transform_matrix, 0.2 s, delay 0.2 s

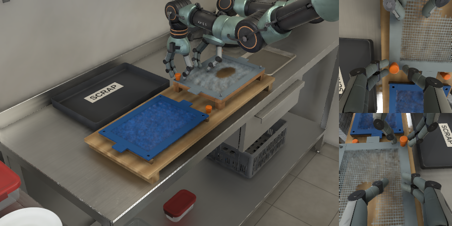R 609 24 1009, 2 58 -81, 100 0 3, 27, tips 0 -23 145, 12 22 146, -12 19 143. L 632 136 1013, 0 0 -100, -100 0 0, 28, tips 0 23 145, 12 -22 146, -12 -22 147. Base. Camera -194 1153 1715, 54 -63 -55, -76 -65 -1
right matrix: -0.017 1.000 0.020 0.609 0.812 0.002 0.583 0.024 0.583 0.026 -0.812 1.009; gripper: 0.027; thumb: 0.000 -0.023 0.145; index: 0.012 0.022 0.146; middle: -0.012 0.019 0.143
left matrix: 0.002 -1.000 0.002 0.632 -1.000 -0.002 -0.003 0.136 0.003 -0.002 -1.000 1.013; gripper: 0.028; thumb: 0.000 0.023 0.145; index: 0.012 -0.022 0.146; middle: -0.012 -0.022 0.147
base: 0.000 0.000 0.000

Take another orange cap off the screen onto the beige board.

right matrix: -0.003 1.000 -0.004 0.602 0.817 0.005 0.577 0.023 0.577 -0.002 -0.817 0.992; gripper: 0.029; index: 0.012 0.022 0.147; middle: -0.012 0.025 0.149
left matrix: 0.002 -1.000 -0.001 0.634 -1.000 -0.002 -0.004 0.137 0.004 0.001 -1.000 1.011; gripper: 0.029
